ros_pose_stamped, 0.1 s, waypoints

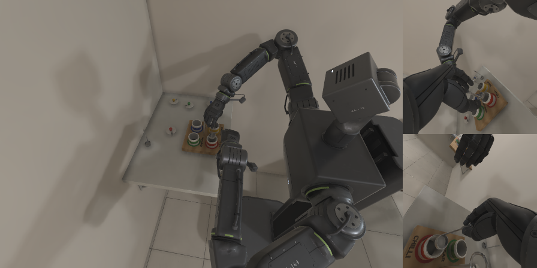R 422 -179 181, 18 10 -98, 38 91 17, 3, tips 12 31 104, 17 46 106, 3 45 105, -10 41 102, -23 42 92. L 346 -45 231, 16 -36 -92, 13 93 -34, 33, tips 13 -17 104, 18 -62 105, 3 -62 106, -10 -62 102, -23 -64 91. Camera 387 398 804, 9 -64 -77, -99 -15 1
right_pose: {position: {x: 0.4216, y: -0.1788, z: 0.1811}, orientation: {x: 0.200, y: 0.974, z: 0.070, w: 0.080}}
right_gripper: {position: 0.0027}
right_thumb: {thumb_x: 0.0122, thumb_y: 0.0306, thumb_z: 0.1042}
right_index: {index_x: 0.0173, index_y: 0.0464, index_z: 0.1057}
right_middle: {middle_x: 0.0032, middle_y: 0.0455, middle_z: 0.1047}
right_ring: {ring_x: -0.0105, ring_y: 0.0408, ring_z: 0.1024}
right_little: {little_x: -0.0229, little_y: 0.0419, little_z: 0.0920}
left_pose: {position: {x: 0.3458, y: -0.0448, z: 0.2307}, orientation: {x: 0.048, y: 0.979, z: -0.178, w: 0.092}}
left_gripper: {position: 0.0332}
left_thumb: {thumb_x: 0.0127, thumb_y: -0.0165, thumb_z: 0.1045}
left_index: {index_x: 0.0176, index_y: -0.0622, index_z: 0.1051}
left_middle: {middle_x: 0.0029, middle_y: -0.0624, middle_z: 0.1055}
left_ring: {ring_x: -0.0103, ring_y: -0.0622, ring_z: 0.1020}
left_little: {little_x: -0.0228, little_y: -0.0640, little_z: 0.0913}

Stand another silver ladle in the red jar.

right_pose: {position: {x: 0.4169, y: -0.1765, z: 0.1741}, orientation: {x: 0.199, y: 0.974, z: 0.070, w: 0.076}}
right_gripper: {position: 0.0009}
right_thumb: {thumb_x: 0.0128, thumb_y: 0.0336, thumb_z: 0.1032}
right_index: {index_x: 0.0175, index_y: 0.0437, index_z: 0.1045}
right_middle: {middle_x: 0.0032, middle_y: 0.0449, middle_z: 0.1047}
right_ring: {ring_x: -0.0105, ring_y: 0.0414, ring_z: 0.1024}
left_pose: {position: {x: 0.3465, y: -0.0453, z: 0.2312}, orientation: {x: 0.049, y: 0.979, z: -0.176, w: 0.091}}
left_gripper: {position: 0.0323}
left_thumb: {thumb_x: 0.0129, thumb_y: -0.0165, thumb_z: 0.1044}
left_middle: {middle_x: 0.0029, middle_y: -0.0617, middle_z: 0.1046}
left_ring: {ring_x: -0.0102, ring_y: -0.0616, ring_z: 0.1020}
